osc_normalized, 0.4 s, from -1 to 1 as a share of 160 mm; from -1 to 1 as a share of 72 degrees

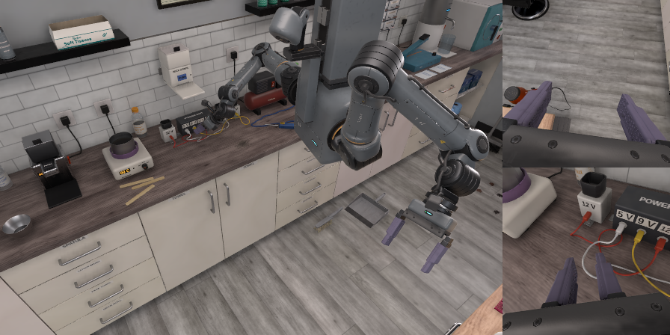R 430 -501 124, 62 -45 -64, -58 -81 0, 29. L 121 582 387, 62 27 -74, 26 -96 -14, 94. Base. Camera 601 893 1047, -23 -72 -65, -95 32 -2

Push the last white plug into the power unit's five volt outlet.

[-0.004, 0.025, 0.022, -0.001, 0.002, 0.008, 0.39, 0.000, 0.000, 0.000, 0.000, 0.000, 0.000, -1.00, 0.000, 0.000, 0.000]
